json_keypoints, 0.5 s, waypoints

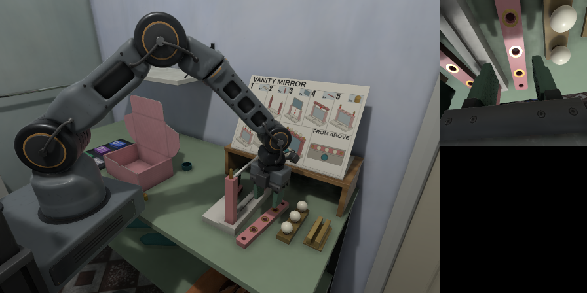R 327 -418 90, -1 1 -100, -32 -95 0, 49. Base. Camera -261 -525 523, 83 36 -42, 39 -92 -1
{"arm": {"points": [327.5, -418.8, 209.8, 337.7, -385.3, 89.9, 315.8, -450.5, 89.6]}, "base": [0.0, 0.0, 0.000]}

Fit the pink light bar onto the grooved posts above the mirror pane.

{"arm": {"points": [316.1, -417.0, 135.1, 328.0, -384.2, 15.2, 304.1, -448.6, 14.9]}}
